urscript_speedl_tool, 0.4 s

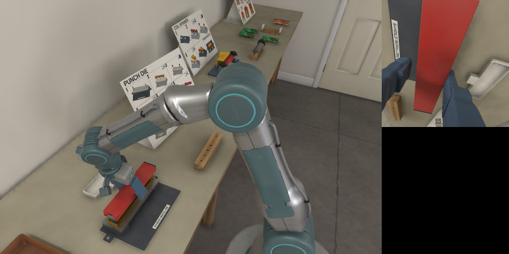R -166 732 650, 13 94 32, -92 0 40, 58. Base. Camera 820, 4 60 80, 100 -6 0

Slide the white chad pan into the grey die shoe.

speedl(in_tool([-0.009, 0.008, -0.026, 0.00, 0.00, 0.00]), a=5)
rq_move(92)
set_base([0.000, 0.000, 0.000])
